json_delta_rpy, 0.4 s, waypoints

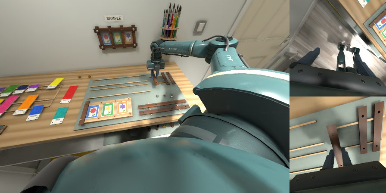R 484 -474 924, 0 -1 -100, -50 -86 0, 23. L 331 251 1129, 0 0 -100, 0 -100 0, 110. Base. Head -40 48. Camera 90 -51 1348, 51 -43 -74, -64 -77 0

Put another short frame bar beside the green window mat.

{"right": {"position": {"x": 4.1, "y": 148.2, "z": -0.2}, "rotation": {"roll": 0.2, "pitch": 0.1, "yaw": 0.0}, "grip": 0.17}, "left": {"position": {"x": 0.3, "y": -0.3, "z": 0.1}}, "base": {"forward": 0.1, "left": 0.2, "turn_left": 0.0}, "head": {"pan": 0.1, "tilt": -0.1}}
